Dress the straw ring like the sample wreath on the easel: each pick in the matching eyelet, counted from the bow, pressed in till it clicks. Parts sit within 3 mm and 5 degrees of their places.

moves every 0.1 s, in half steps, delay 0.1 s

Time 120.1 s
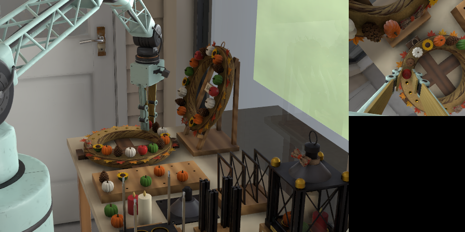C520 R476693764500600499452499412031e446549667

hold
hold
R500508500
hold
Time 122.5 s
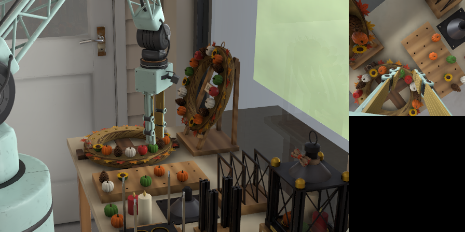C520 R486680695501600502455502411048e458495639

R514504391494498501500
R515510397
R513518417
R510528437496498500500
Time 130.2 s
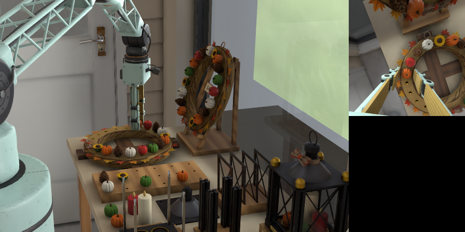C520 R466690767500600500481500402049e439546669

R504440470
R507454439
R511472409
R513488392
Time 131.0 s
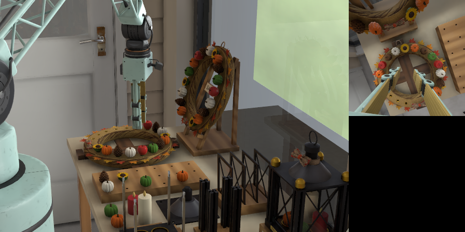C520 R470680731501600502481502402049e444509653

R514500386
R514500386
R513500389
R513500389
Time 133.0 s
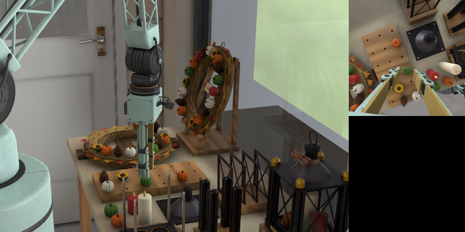C520 R479686651500600499481499402049e466487628

R501530502
R501540502
R500540500500500500460
R498532501500500500460
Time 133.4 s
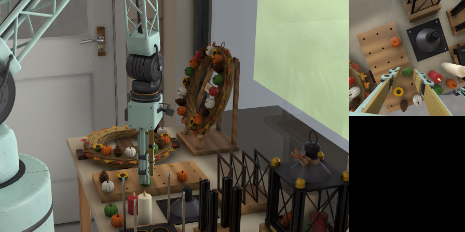C520 R479694651500600499481499402049e468493632

R501520502500500500460
R500508500
R500502500502500499462
hold
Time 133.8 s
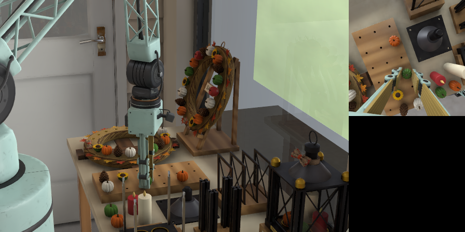C520 R479696651500600499481499402034e469496634

hold
hold
hold
R500482500
R500460500
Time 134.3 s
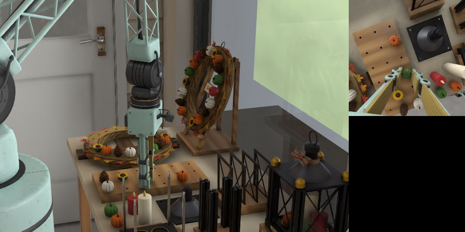C520 R479696651500600499481499402034e468494633

R498432505500498500500
R497416515
R491418537498496501500
R487436562498494501500
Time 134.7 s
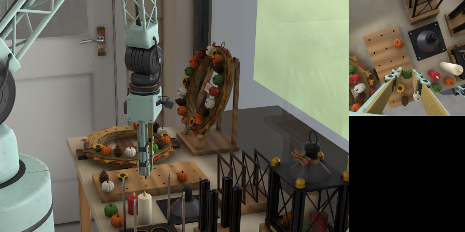C520 R479681653501600500482500402034e462481626

R483468588498492501500
R479490601498492501500
R478502607501492502500
R478504607503492501500
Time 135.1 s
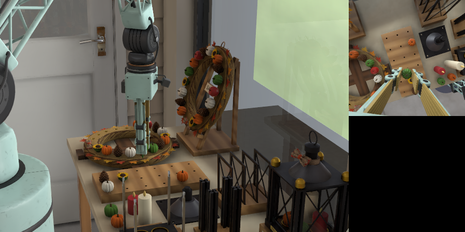C520 R475674672500600497488497401034e453483632

R479502609504492500500
R478502607504492500500
R478502607504492500500
R478502607505492502500
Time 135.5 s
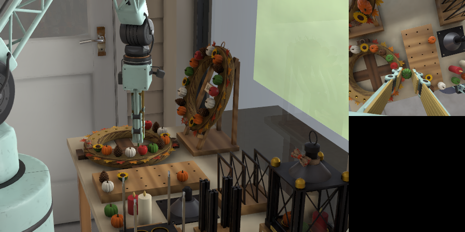C520 R470675695500600497494497400034e447491641

R478502607505492502500
R478504607504492500500
R479504606506492499500
R479504606506492499500
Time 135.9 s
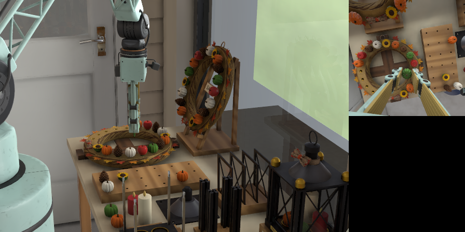C520 R465675718500600497500497400034e441501650

R479502606504492500500
R478502607504492500500
R479504609504492500500
R479504606507492501500
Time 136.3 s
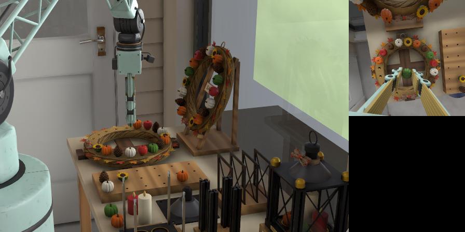C520 R461675740500600497506497400034e437515658

R481508600507492501500
R481514593504494500500
R486524577504494500500
R490530556
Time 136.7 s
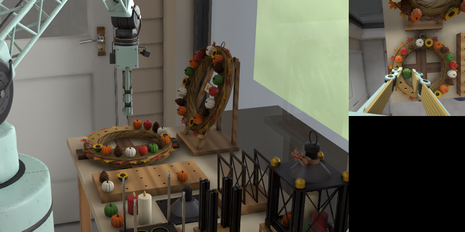C520 R457676761500600497511497401034e433533666

R494526531
R497522515
R500514504504498500500
hold
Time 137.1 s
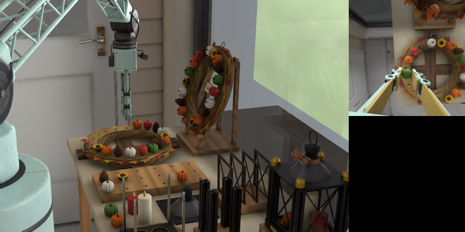C520 R455682767500600499512499401034e433538668

hold
hold
hold
hold
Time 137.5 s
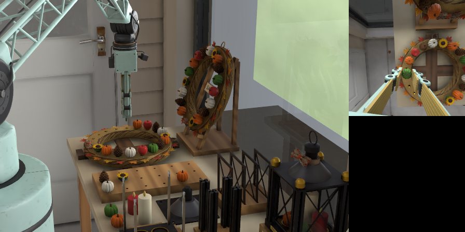C520 R455682767500600500513500401034e433538668

R499516503
R500530504
R500540504
R500536500
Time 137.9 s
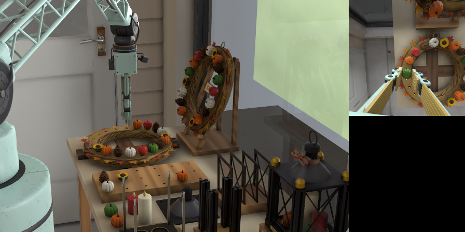C520 R455686768500600499513499401034e433542669

R499534498
R500528500
R500526500
R500524500
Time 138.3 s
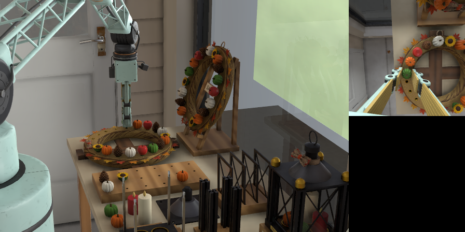C520 R455693768500600499513499401034e433547670

R500522500
R500524500
R500526500
hold
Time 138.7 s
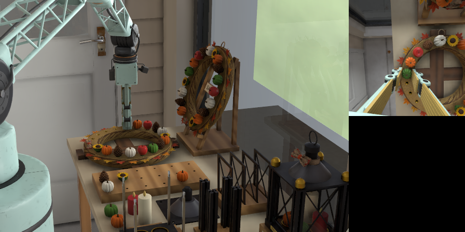C520 R455694768500600500513500401034e434547670

hold
R500518500
R500510500498502501514
hold
hold
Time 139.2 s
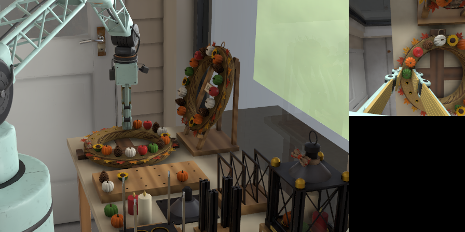C520 R456695768499600499512499401043e434548670

R500502500499500498500
hold
hold
hold
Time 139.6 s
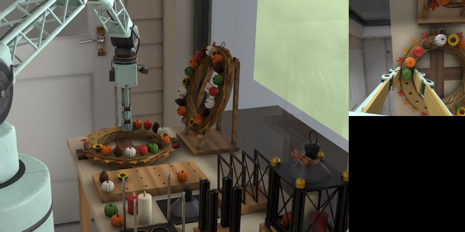C520 R456695768500600499512499401049e433548671

hold
R500482500
R499462498
R501442493
R500442479
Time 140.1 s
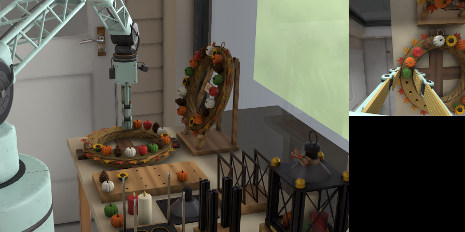C520 R455689767500600499512499401049e433542669

R504452450
R505466419
R506482400498498501500
R503492395
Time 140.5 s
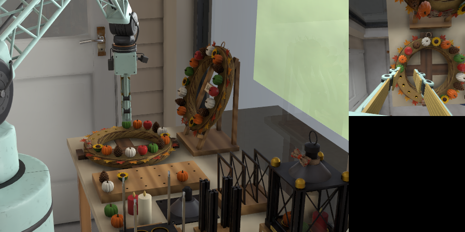C520 R456681755500600501513500401049e434522662

R505500394
R506500393
R505500391
R504498392
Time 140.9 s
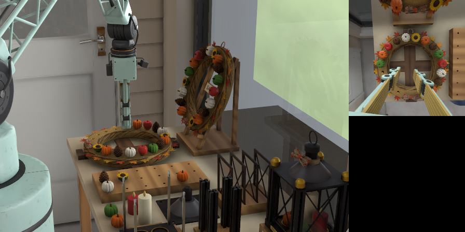C520 R457680732500600501513501401049e437506654

R505500394496498500500
R506500393
R506500393
R506500393
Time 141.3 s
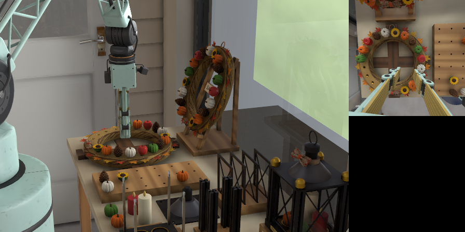C520 R458680709501600502514502401049e439494646

R506500393
R505500391
R505500394494498501500
R506502396
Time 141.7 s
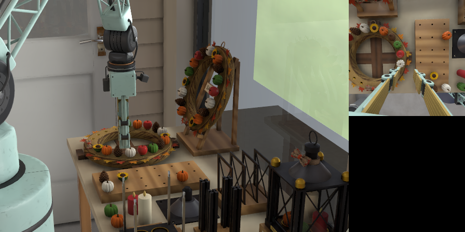C520 R459680686501600502514502401049e443486639

R506506400
R504512408
R503520427
R503526448
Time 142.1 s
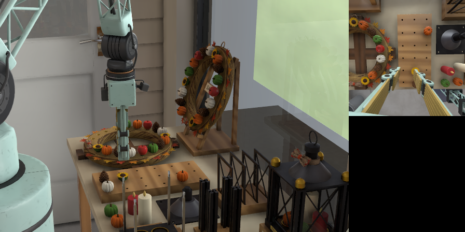C520 R460681665500600501515501401049e448483635

R502526471
R501522486
R500512496
hold
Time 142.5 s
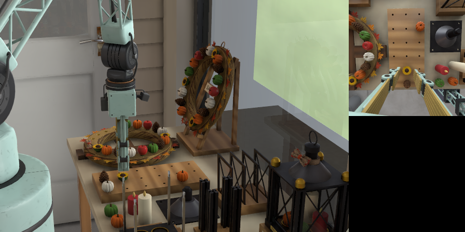C520 R461686660500600500515500401049e450486636

hold
R501514502
R499530503
R499542503
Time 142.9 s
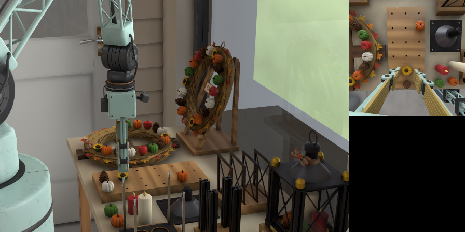C520 R461688660500600499515499401049e451489638

R500540500500500500460
R500532500502500499460
R500520500502500499460
R499508498500500500460
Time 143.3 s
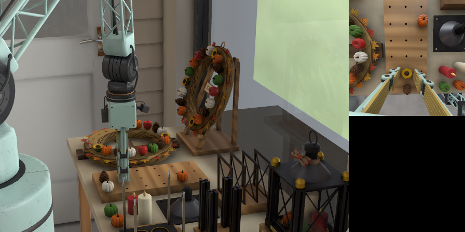C520 R461696660500600499515499401042e452495642

R500502500500500500463
hold
hold
hold
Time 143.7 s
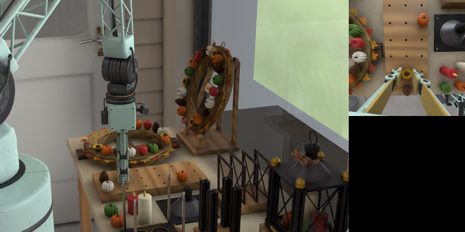C520 R460696660500600499515499401034e452495642

hold
R500484500
R501462502
R500434504500498500500
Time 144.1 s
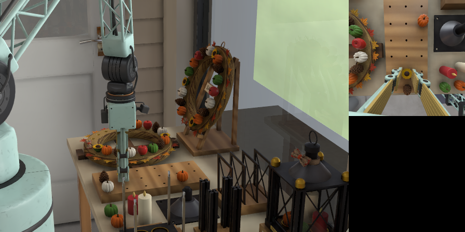C520 R460692660500600499515499401034e451492640

R499418514500496500500
R495420535498496501500
R490436560498494501500
R487466587498492501500
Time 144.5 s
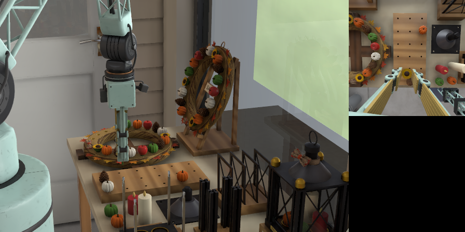C520 R460676667500600500518500402034e445480633

R484488601498492501500
R485500607500492500500
R485502607503492501500
R483502608507492501500
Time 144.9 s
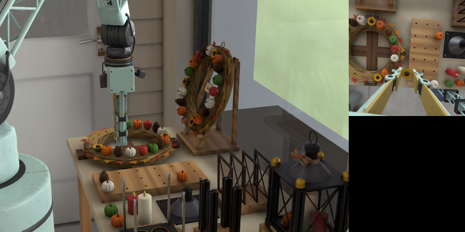C520 R456675689500600496524497403034e439486640

R483504608507492501500
R485504607504492500500
R485502607504492500500
R483502608504492500500
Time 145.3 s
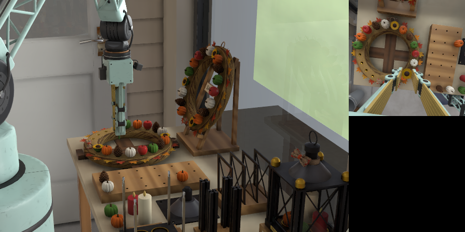C520 R453675712500600497530497405034e435495648

R485502607504492500500
R485502607504492500500
R485504607505492502500
R485504607507492501500
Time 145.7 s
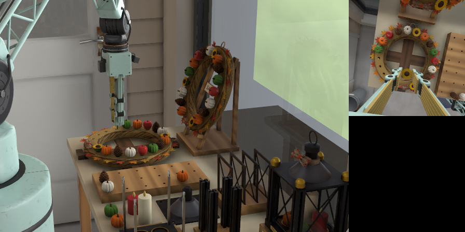C520 R450675735500600497535497407034e431507656

R484504606506492499500
R485508600506492499500
R486514593504494500500
R489524575504494500500
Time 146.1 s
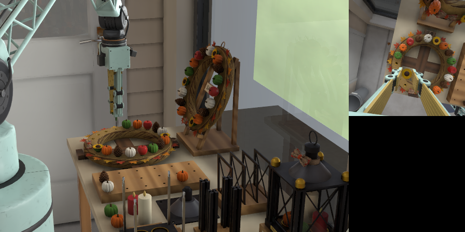C520 R447676756500600497541497409034e428523664

R492528555
R495528532507498501500
R499522514
R502512503
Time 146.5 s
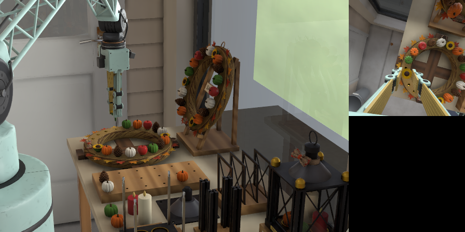C520 R445681764500600499542499409034e427533668

hold
R500500500500500500500
hold
R500504500
